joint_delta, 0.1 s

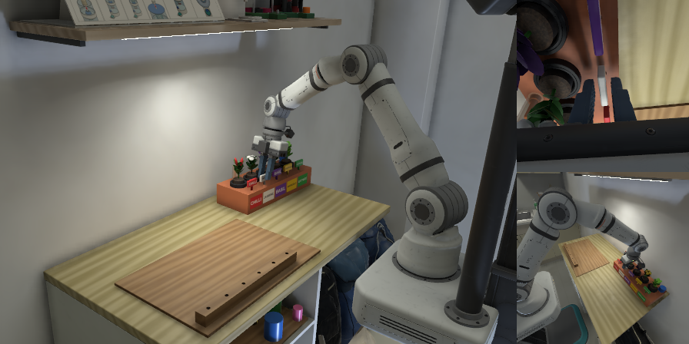R joints 15 36 88 15 59 -110, 636 -103 102, 1 23 -97, -100 5 0, 18. Torso joints 488. Base. Camera -215 1119 665, 55 -76 -35, -80 -59 3

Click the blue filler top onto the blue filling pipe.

R505485485495529504500
